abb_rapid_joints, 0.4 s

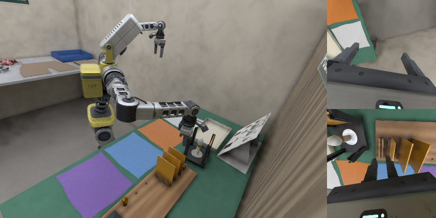R joints 52 98 -55 96 -85 82 47, 339 -542 1034, 8 0 -100, -73 -68 -5, 22. L joints 145 26 -126 72 -43 101 -145, 453 190 1312, 0 0 -100, 0 100 0, 110. Torso joints 478. Base. Camera -99 -1059 1596, 41 76 -50, 91 -41 13
T_ROB_R: MoveAbsJ [51.5,98.3,-54.7,96.3,-85.3,82.2,46.9], vmax, fine, tool0;
T_ROB_R: g_MoveTo 22.3;
T_ROB_L: MoveAbsJ [145.4,26.1,-125.5,72.1,-43.3,101.2,-145.1], vmax, fine, tool0;
T_ROB_L: g_MoveTo 110.0;
Set_torso [478.2];
Set_base [0.0,0.0,0.0];

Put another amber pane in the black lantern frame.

T_ROB_R: MoveAbsJ [49.6,102.9,-57.2,99.7,-83.0,81.4,59.8], vmax, fine, tool0;
T_ROB_L: MoveAbsJ [145.3,26.0,-125.5,72.0,-43.3,101.2,-145.1], vmax, fine, tool0;
